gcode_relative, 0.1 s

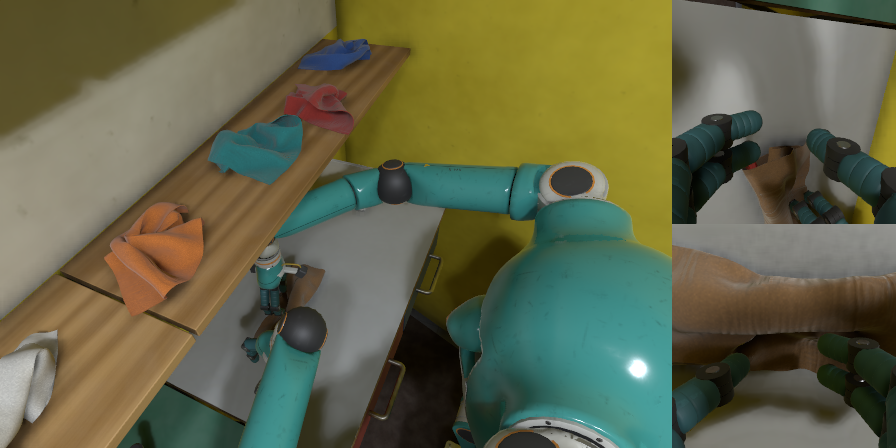R 577 -17 865, 0 1 -100, -28 96 1, 45, tips 0 -32 145, 12 30 147, -12 30 147. L 496 154 920, 48 0 -87, 87 0 48, 30, tips 0 24 145, 12 -22 146, -12 -23 146. Base. Camera 173 393 1659, 34 -61 -71, -91 -42 -7

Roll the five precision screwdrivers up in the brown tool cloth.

T1 G91 G1 X1.0 Y0.2 Z-0.9 A0.0 B0.0 C-3.3 S45.4
T2 G91 G1 X0.0 Y0.0 Z0.0 A0.0 B0.0 C0.0 S30.1
